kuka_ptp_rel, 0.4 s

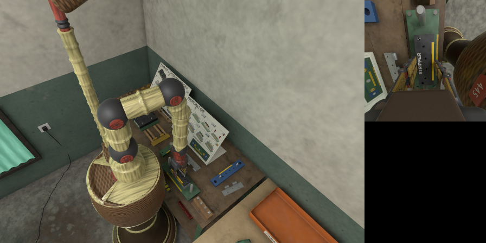R joints 1 1 71 108 50 0 26, 312 -4 911, 1 0 -100, -98 -22 -1, 49. Torso joints 416. Base. Camera 24 -596 2173, 29 58 -76, 91 -42 3

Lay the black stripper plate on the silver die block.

PTP_REL {A1 -0.08, A2 0.54, A3 0.04, A4 -0.57, A5 0.04, A6 0.00, A7 0.05}
GRIP(39.8)
